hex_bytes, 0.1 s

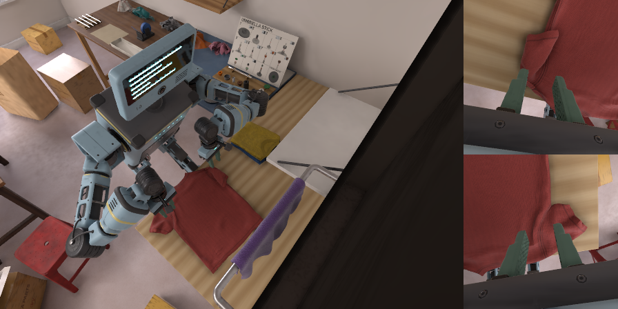R -284 930 404, 7 100 -6, -61 0 -79, 34. L -110 932 630, 7 100 -5, -60 0 -80, 34. Base. Camera 1854, -3 81 58, 100 4 0

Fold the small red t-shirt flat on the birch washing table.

800800800800800800B09800800800800800800B1C8C67BF800
